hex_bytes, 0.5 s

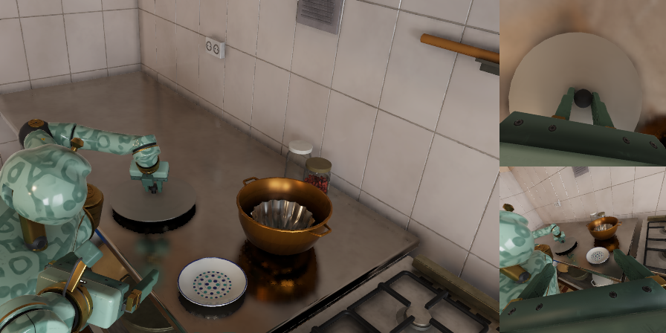R -174 509 561, 24 30 92, 96 9 -27, 110. L -255 824 1285, 2 91 42, 100 -1 -2, 31. Camera 881, 3 49 87, 100 -7 0

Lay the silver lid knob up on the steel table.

8008008008008008000007A18038B6800800800FFB
